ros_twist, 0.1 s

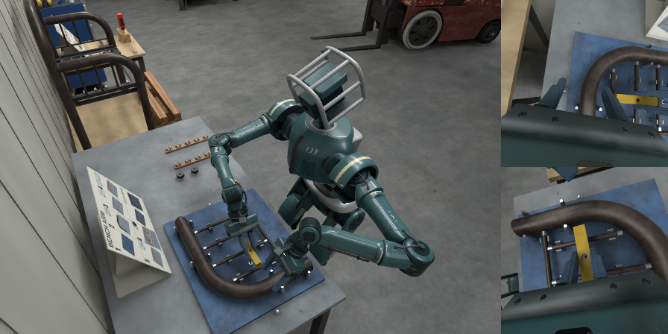R 446 178 98, 0 57 -82, 100 1 0, 22. L 454 329 151, 55 -6 -83, -10 -100 1, 68. Base. Camera 766 785 1100, -35 -66 -67, -87 49 -1

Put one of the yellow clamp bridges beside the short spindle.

right_twist: {linear: {x: -0.006, y: 0.007, z: -0.040}, angular: {x: 0.00, y: 0.00, z: 0.00}}
right_gripper: {position: 0.000}
left_twist: {linear: {x: 0.000, y: 0.000, z: 0.000}, angular: {x: 0.00, y: 0.00, z: 0.00}}
left_gripper: {position: 0.068}
cmd_vel: {linear: {x: 0.000, y: 0.000}, angular: {z: 0.00}}
